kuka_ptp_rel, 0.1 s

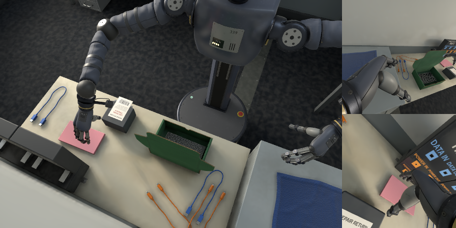R joints 54 61 -56 85 61 -59 17, 606 -429 96, -7 -7 -100, 100 6 -7, 96, tips 16 -14 122, 21 107 123, 4 108 124, -13 109 121, -28 106 101. L joints 37 108 -46 118 151 -34 -1, 430 322 301, 0 -74 -67, -100 0 0, 96, tips 15 12 123, 21 -106 124, 4 -106 125, -12 -107 122, -28 -104 102. Torso joints 701. Base. Camera 837 98 1082, -40 -21 -89, -40 91 -4

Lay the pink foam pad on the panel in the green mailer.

R: PTP_REL {A1 0.17, A2 -0.84, A3 1.13, A4 -5.99, A5 3.93, A6 2.12, A7 -7.21}
L: PTP_REL {A1 0.05, A2 0.03, A3 -0.06, A4 0.01, A5 0.05, A6 0.00, A7 -0.06}
